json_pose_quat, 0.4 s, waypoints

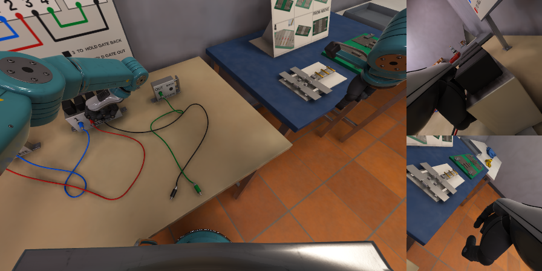R 454 -383 180, 0 0 -100, 50 -87 0, 10, tips 17 29 106, 18 65 107, 6 44 74. L 539 355 30, -12 31 -94, 54 -78 -32, 0, tips 16 -36 105, 19 -56 108, 7 -45 63. Base. Head -1 56. Camera 153 -2 493, 56 -1 -83, -2 -100 0
{"right": {"position": [0.454, -0.383, 0.180], "rotation": [0.000, 0.966, 0.258, 0.000], "gripper": 0.010, "thumb": [0.017, 0.029, 0.106], "index": [0.018, 0.065, 0.107], "middle": [0.006, 0.044, 0.074]}, "left": {"position": [0.539, 0.355, 0.030], "rotation": [0.167, -0.943, -0.289, 0.012], "gripper": 0.000, "thumb": [0.016, -0.036, 0.105], "index": [0.019, -0.056, 0.108], "middle": [0.007, -0.045, 0.063]}, "base": [0.000, 0.000, 0.000], "head": [-0.021, 0.978]}

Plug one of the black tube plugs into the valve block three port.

{"right": {"position": [0.455, -0.382, 0.180], "gripper": 0.011, "thumb": [0.017, 0.028, 0.106]}, "left": {"position": [0.546, 0.354, 0.031], "rotation": [0.167, -0.942, -0.290, 0.012], "thumb": [0.020, -0.053, 0.095], "index": [0.023, -0.038, 0.095]}, "head": [-0.018, 0.976]}
